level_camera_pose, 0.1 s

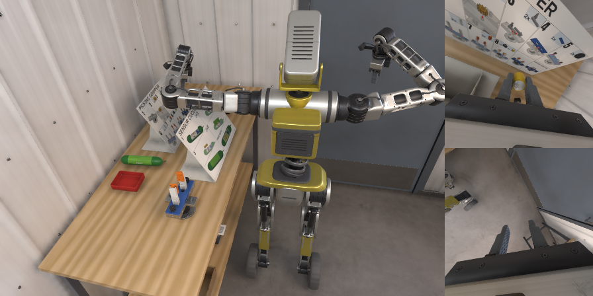R 637 700 1290, 16 96 24, 55 -29 78, 40. L -266 779 1484, -20 95 23, -1 -24 97, 25. Base. Camera 1883, -5 63 77, 100 7 0
R659675572516596524555471578040 L433695621480595523499476597025 B500500500

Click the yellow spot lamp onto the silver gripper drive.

R659675573516596524555471578040 L433695621480595523499476597015 B471500500
